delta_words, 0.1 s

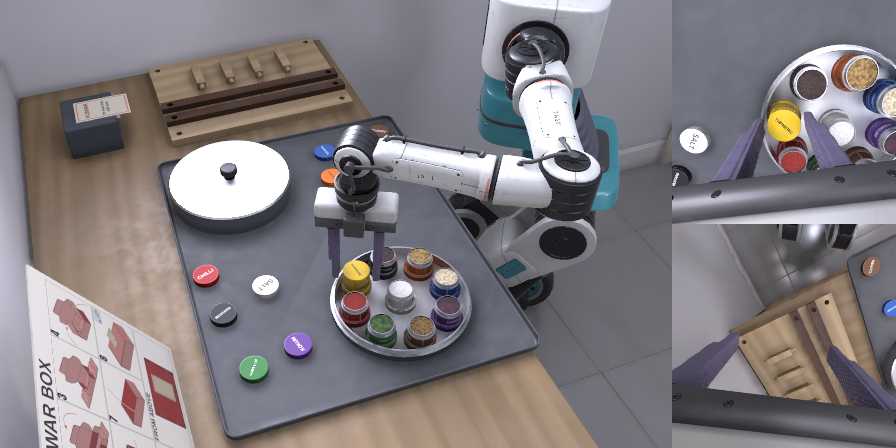R -31 730 1541, 0 100 0, -25 0 -97, 128. L 24 930 849, 0 100 0, 99 0 -13, 58. Base. Camera 983, -1 69 72, 100 1 0

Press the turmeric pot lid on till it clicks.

R right 0 L up 2 tipaway 0 B500500500
